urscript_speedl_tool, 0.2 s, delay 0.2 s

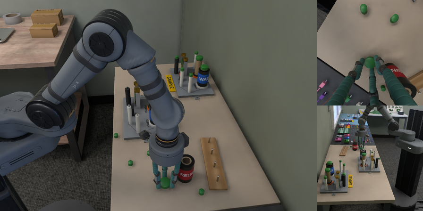R 24 701 480, -1 100 0, -4 0 100, 36. Base. Camera 718, 0 62 78, 100 0 0

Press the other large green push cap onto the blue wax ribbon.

speedl(in_tool([0.004, 0.065, -0.205, 0.00, 0.00, 0.00]), a=5)
rq_move(203)
set_base([0.000, 0.000, 0.00])
